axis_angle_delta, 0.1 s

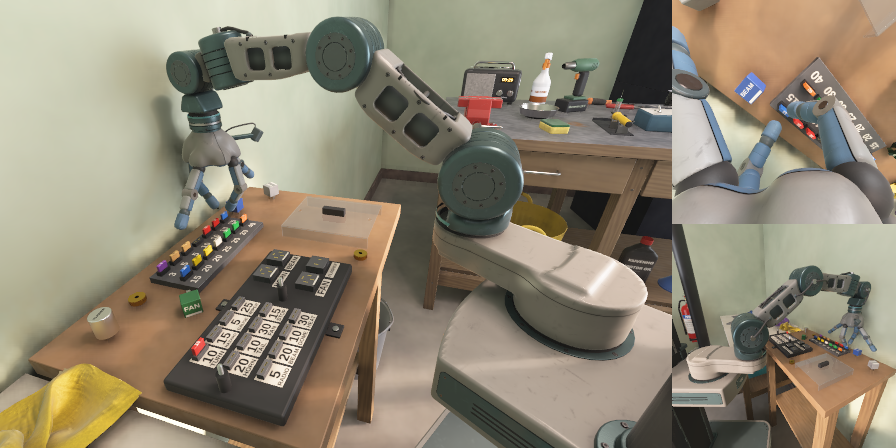R 679 196 57, 0 0 -100, -48 88 0, 160, tips 0 -126 136, 18 0 158, 0 126 136, -18 0 157. Base. Camera 20 482 387, 63 -60 -50, -69 -72 -2

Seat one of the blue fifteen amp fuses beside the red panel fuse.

position: -0.1 0.1 -0.4; rotation: -0.52 -0.44 -0.73 0.1; thumb: 0.0 0.1 0.0; index: 0.0 0.0 0.0; middle: 0.0 0.0 0.0; ring: 0.0 0.0 -0.1
base: 0.0 0.0 0.0
